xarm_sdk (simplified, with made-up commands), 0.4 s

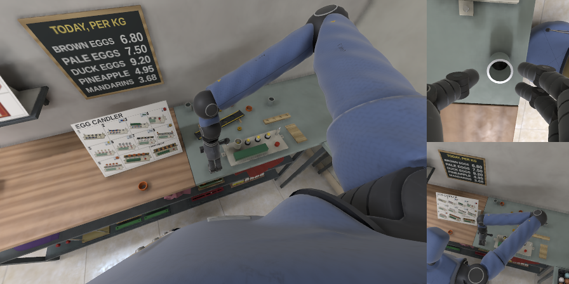R 472 -100 85, 0 0 -100, -100 -8 0, 51, tips 0 -37 177, 15 36 178, -15 36 178. Base. Head -14 56. Camera 125 -23 796, 54 -13 -83, -25 -97 0
arm.set_servo_cartesian([472.2, -100.1, 85.1, 179.9, 0.0, -85.2])
arm.set_gripper_position(282)
arm.move_thumb(0.0, -37.2, 176.7)
arm.move_index(15.2, 35.7, 178.3)
arm.move_middle(-15.2, 35.9, 178.2)
base.move(0.0, 0.0, 0.0)
head.move(-14.2, 56.1)

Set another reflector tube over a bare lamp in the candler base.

arm.set_servo_cartesian([471.7, -99.5, 52.7, 179.9, 0.0, -85.2])
arm.set_gripper_position(239)
arm.move_thumb(0.0, -32.7, 176.7)
arm.move_index(15.2, 30.7, 178.3)
arm.move_middle(-15.2, 31.4, 178.1)
